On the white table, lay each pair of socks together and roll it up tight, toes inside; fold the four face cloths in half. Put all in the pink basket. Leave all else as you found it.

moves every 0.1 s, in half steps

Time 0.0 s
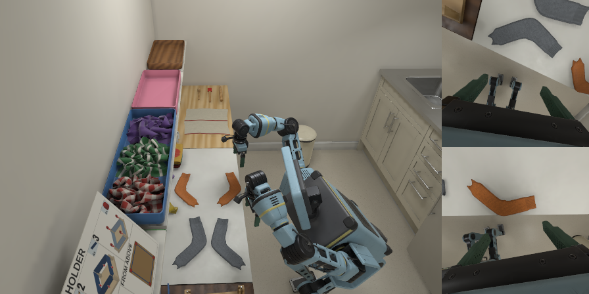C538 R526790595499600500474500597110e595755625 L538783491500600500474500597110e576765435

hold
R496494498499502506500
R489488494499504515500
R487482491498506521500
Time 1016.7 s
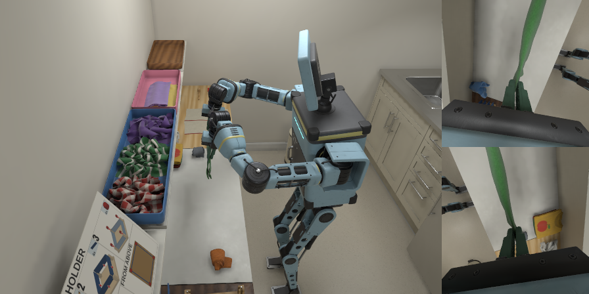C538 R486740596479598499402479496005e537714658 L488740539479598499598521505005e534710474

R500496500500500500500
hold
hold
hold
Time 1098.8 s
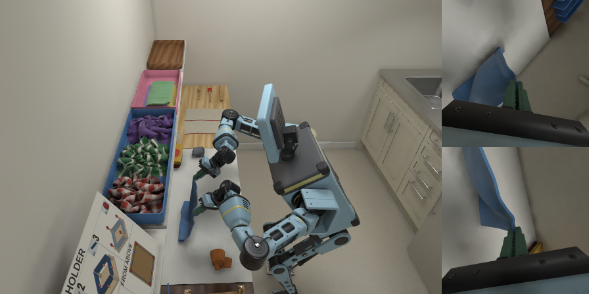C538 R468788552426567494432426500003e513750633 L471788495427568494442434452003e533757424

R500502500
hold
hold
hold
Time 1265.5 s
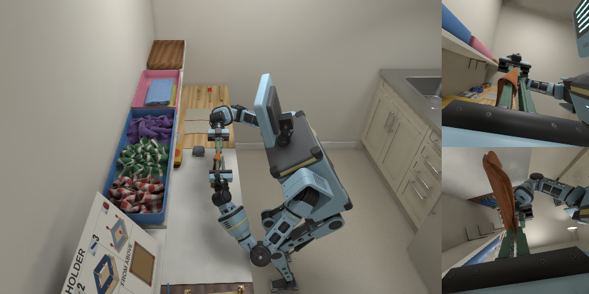C538 R499756567504534406600500505007e527771683 L500759561495466594600500505014e549822467

L500510475
L502508476
L502508476e516502483
L502508476
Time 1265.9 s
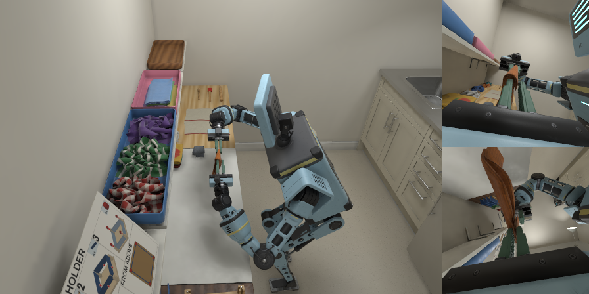C538 R499756567504534406600500505007e527771683 L500760556495466594600500505014e552823464

L502510476
L502508479
L500504484
L500504491
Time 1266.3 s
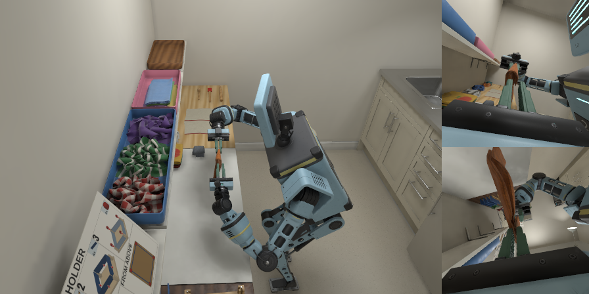C538 R499756567504534406600500505007e527771683 L501762552495466594600500505014e555823462

hold
hold
hold
hold
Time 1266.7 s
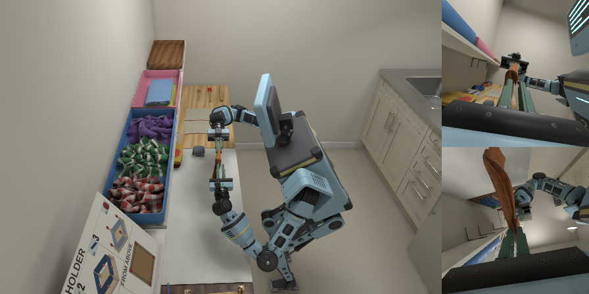C538 R499756567504534406600500505007e527771683 L501762551495466594600500505014e556824462

hold
hold
hold
hold
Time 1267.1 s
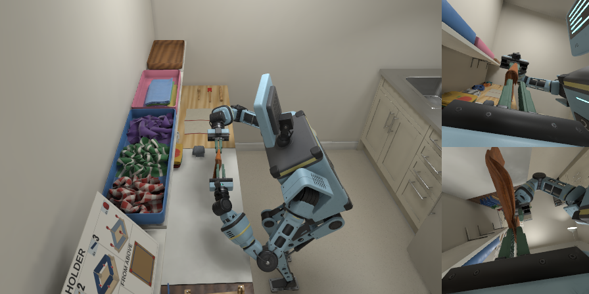C538 R499756567504534406600500505007e527771683 L501762551495466594600500505014e555824462

hold
hold
hold
hold
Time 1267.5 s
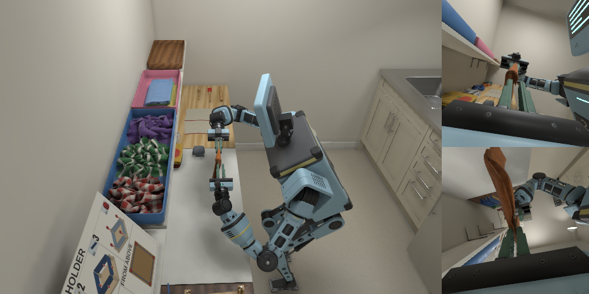C538 R499756567504534406600500505007e527771683 L501762551495466594600500505014e555824462

hold
hold
hold
hold
R500500500501498507500 L499500497499502493500
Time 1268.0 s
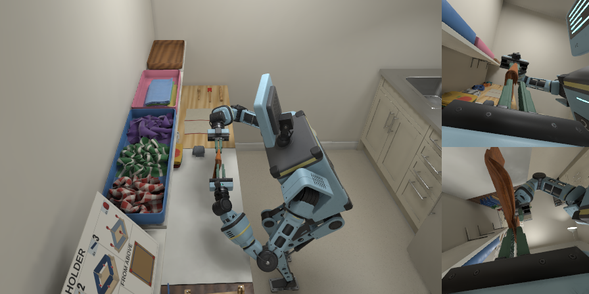C538 R499756567504534406600500505007e527771683 L501762551495466594600500505014e555824462

R500500500499494515500 L499500497501506485504
R500500500498492524500e499502497 L499500497501508478500
R500500500498490529500 L499502497500510470500
R500500500497490530500 L500502496501510469500
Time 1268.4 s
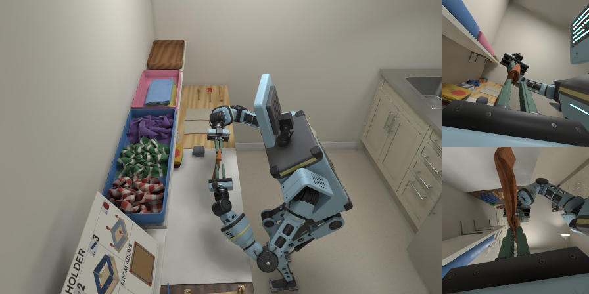C538 R499756567504533406598517510007e526771682 L500762551495467594599484499018e555822460

R500502500497490530500 L498502495501510469504
R500500500499490531500 L498502495501512469500
R500500500499490531500 L498502495501512469500e500484479
R500500500498490533500 L500502496501510469500
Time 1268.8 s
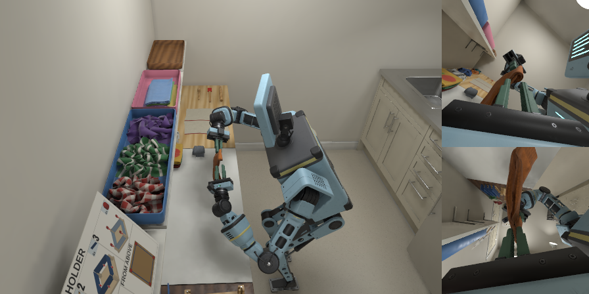C538 R499756567504533406591539517007e526774682 L500763550495467594592461491022e556819456

R500500500498490533500 L500500496501510469504
R500500500497490530500 L499500497501510469500
R498500499497490530500 L497502496501512469500
R498500499499490531500 L498502495500512470500
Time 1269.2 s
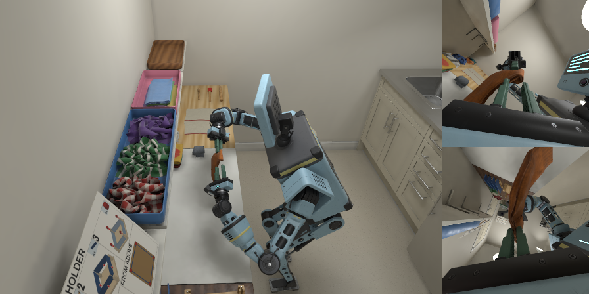C538 R499757567503532405577560523007e526776681 L500763549495467594579440484026e556817453

R500500500499490531500e499502497 L498502495500510470504
R500500500499488531500 L500502496501510469500
R500500500497488530500 L500502496501510469500e502498496
R500500500497490530500 L500500496501510469500
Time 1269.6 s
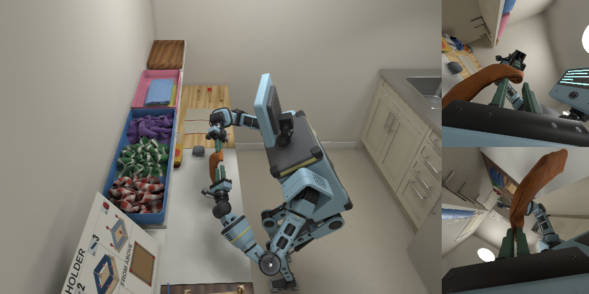C538 R499756566504531405559576528007e526778680 L500763548495468595561424478030e556815451

R500500500499490531500 L499500497501512469504
R501500498499490531500 L500500496501512469500e499496497
R500500500497490530500 L498502495501510469500e502504501
R500500500497490530500 L498502495500510470500
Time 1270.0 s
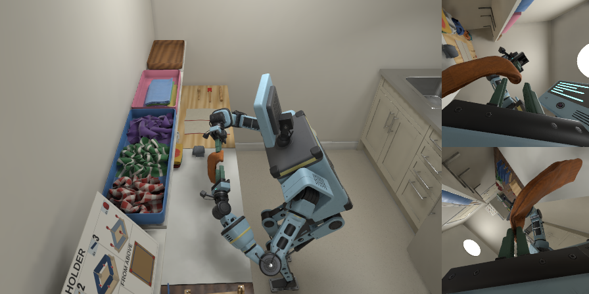C538 R499756566504531405537588530007e525780679 L500763547495468595539412473034e556814450

R500500500499490531500 L500502496500510470504e501498498
R500500500499490531500 L500500496501510469500e503504504
R500500500497490530500 L499500497501512469500e502506505
R500500500497490530500 L499502497501512469500
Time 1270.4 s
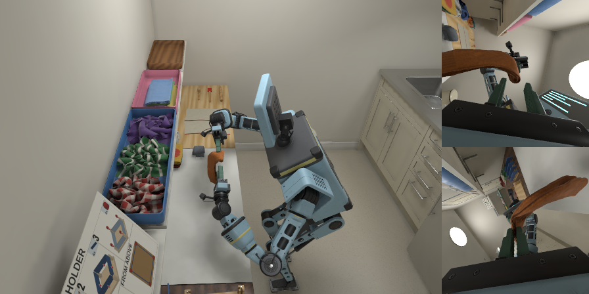C538 R499756566504530405513594530007e525782678 L500763546495469595515406470038e557814450

R500500500497490530500 L499502497500510470500e501500498
R500500500499494520500 L499500497501506482500
L500500500500502496503
L500500500500500500500
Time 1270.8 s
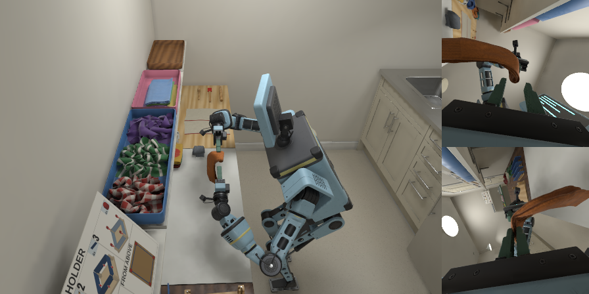C538 R499756566504529404498596529007e525784677 L500764545496469595501405469038e557814450

hold
hold
hold
hold
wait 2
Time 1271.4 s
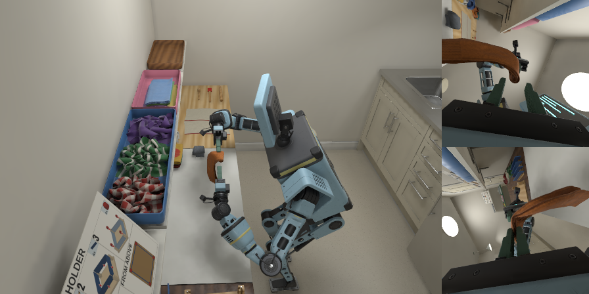C538 R499756566504529404498596529007e525784677 L500764545496469595501405469041e557814450

R500500500500496513500 L500500500500504487500
R500500500499492527500 L498500499501508473503e502496496
R500500500499490531500 L499500497501510469500
R500500500499490531500 L499502497501510469500e501500498
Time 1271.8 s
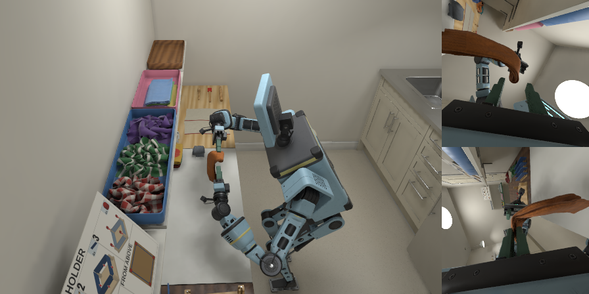C538 R499756566504529405482594528007e525785677 L499764545496469595484406469044e557813449

R498500499499490531500e499502497 L498502499501510469500e501504503
R500500500499490531500 L500500500501510469504e502506505
R500500500498490533500 L500500500499508468500
R500502500498492533500 L500502500499508468500
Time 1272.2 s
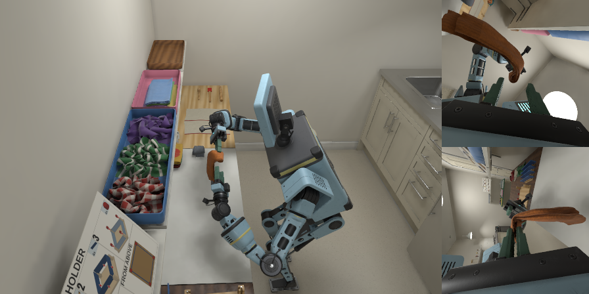C538 R499757566505529404458587525007e525786676 L499764545495470595460413470048e557814449

R500500500499492531500 L498500499501510469500e499498497
R500500500499490531500 L498500499501510469504e499506506
R500500500499490531500 L498502499501510469500
R500500500499490531500 L500502500501510469500e499498497
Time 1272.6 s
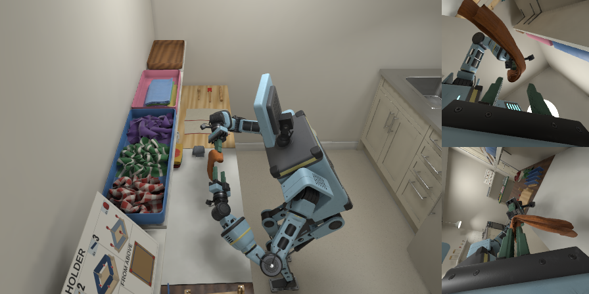C538 R499757566504529404436575520007e525787675 L499764545495471595438426474052e557813449

R500500500499490531500 L500500500501510469500
R500500500499492531500 L500500500501510469504e501498498
R500500500499492531500 L499500497501508469500
R500500500499490531500 L499502497501508469500e501500498
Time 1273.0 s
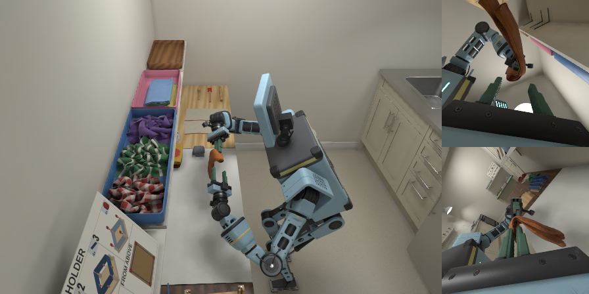C538 R499756566504529404419557514007e524789674 L499764545495471595421443478056e557812448

R500500500499490531500 L500502500500510470500e500506504
R500500500499490531500 L500500500500510470504e499506506
R500500500499490531500 L500500500501510469500
R500500500499490531500 L498502499502510467500
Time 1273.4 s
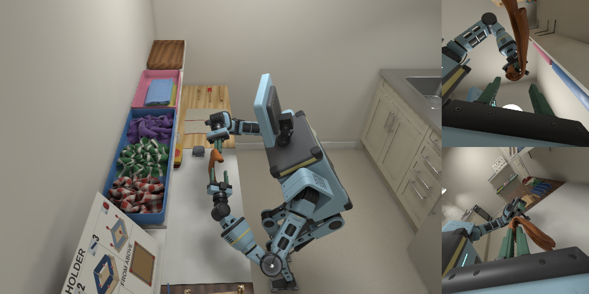C538 R499757566504529405407537507007e524790672 L499764544495472596408463484060e557813448

R500498500499492531500 L498502499501510469500e499494497
R500500500498492533500 L498500499501510469504e499500502
R500500500499490531500 L500500500501508469500
R500502500500490530500 L500502500500508470500e501500498
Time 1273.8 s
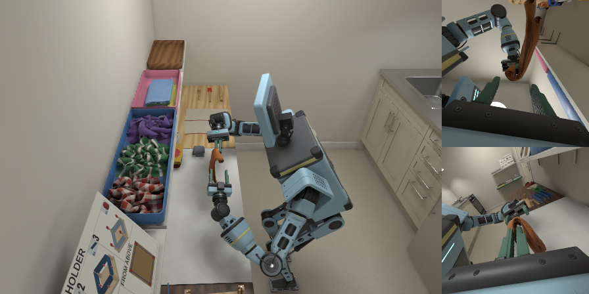C538 R499756567504529404401513500007e524792671 L499765544495472596401487491064e557812448

R501500498498492524500 L499500497499508477500
R501500498498496517500 L499500497500506484500
R500500500500498509500 L500500500500502491500
hold
